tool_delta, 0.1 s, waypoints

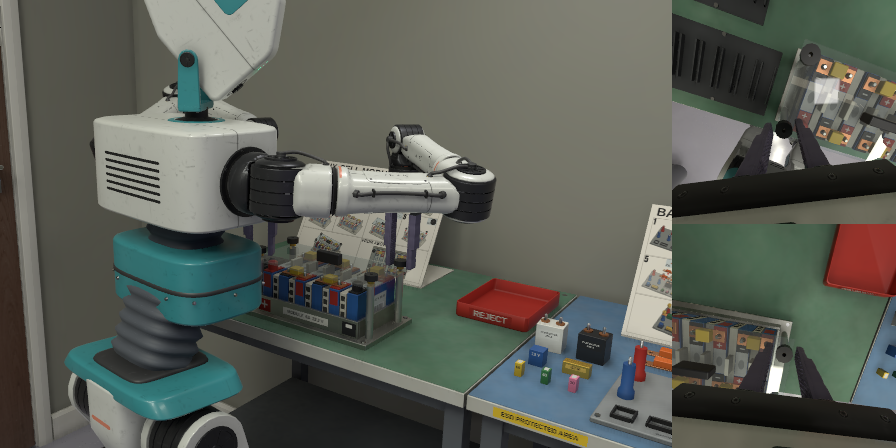R 148 431 1425, 0 100 0, 83 0 -55, 38. L -157 432 1498, 0 100 0, 99 0 -15, 38. Base. Camera 1399, 1 24 97, 100 -3 0

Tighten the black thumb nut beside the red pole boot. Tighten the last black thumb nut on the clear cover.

R500500500500500451500 L499500500500500450500 B500500500
